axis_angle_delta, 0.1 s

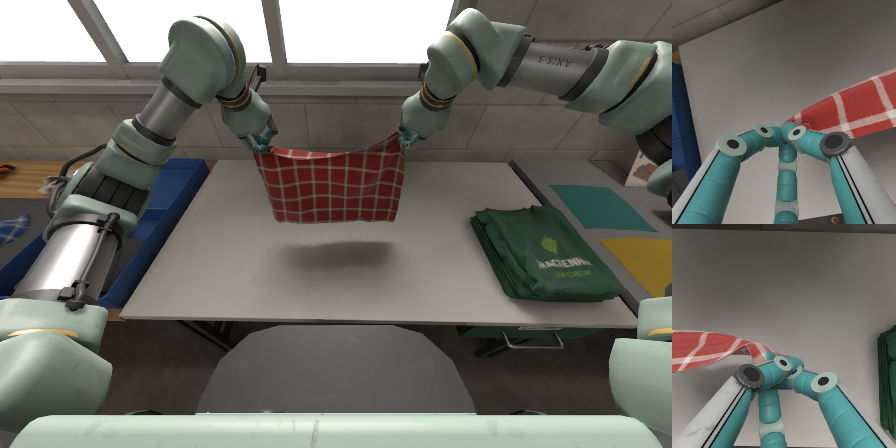R 624 -179 1185, 53 0 -85, -42 -87 -26, 16, tips 0 12 140, -18 6 137, -6 -16 140. L 623 181 1184, 53 1 -85, 15 -98 9, 0, tips 0 4 147, 1 -5 144, -13 -3 148. Base. Head 0 49. Camera 106 0 1467, 66 0 -75, 0 -100 0

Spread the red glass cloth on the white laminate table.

right position: 0.0 0.0 0.0; gripper: 5.2; thumb: 0.0 1.7 -1.7; index: -1.5 -2.5 -2.7; middle: 3.5 0.0 -2.9
left position: 0.1 -0.2 0.1; gripper: 5.0; thumb: 0.0 -3.3 -2.6; index: -3.1 2.3 -3.6; middle: 4.4 2.1 -4.2
base: 0.0 0.0 0.0
